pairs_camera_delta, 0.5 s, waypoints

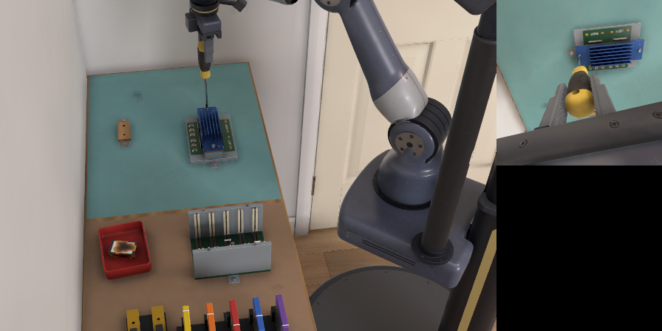R -104 -276 1782, -2 73 69, 33 65 -68, 31. Base. Camera 1245, 0 -72 -69

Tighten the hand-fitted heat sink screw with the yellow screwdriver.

position x=+1 y=+3 z=-1 rotation rx=-1.0 ry=+50.0 rz=+47.2 grip=-31
